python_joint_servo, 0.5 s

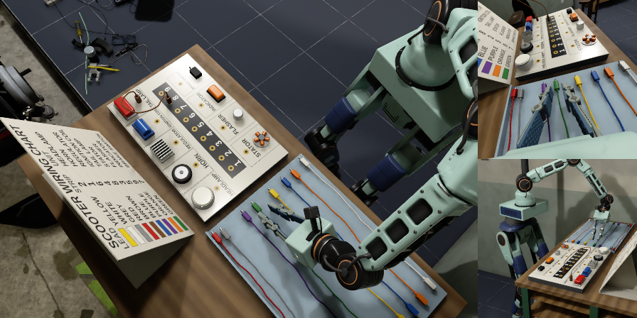R joints -48 62 -19 87 -34 60 -43, 532 98 56, 17 -75 -64, -98 -21 -1, 24. Torso joints 403. Base. Camera 729 269 945, -21 -35 -91, -87 50 1
arm.servo_j([-0.830, 1.080, -0.340, 1.515, -0.585, 1.039, -0.753])
arm.gripper.move(0.024)
torso.move(0.403)
base.move(0.000, 0.000, 0.000)

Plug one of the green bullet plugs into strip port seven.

arm.servo_j([-0.795, 1.087, -0.346, 1.530, -0.596, 0.987, -0.756])
